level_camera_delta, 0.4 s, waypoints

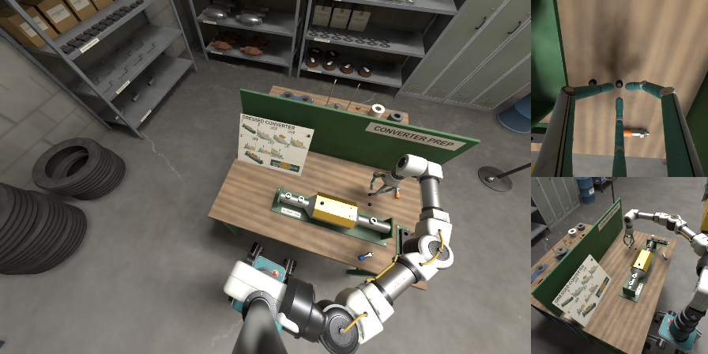R 614 940 387, 0 100 0, 68 0 73, 27, tips 0 -20 200, 17 10 200, -17 10 199. Base. Camera 991, -1 89 46, 100 1 0

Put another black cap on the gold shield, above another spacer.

R500541500500500500501t500500500i500500500m500500500 B500500500
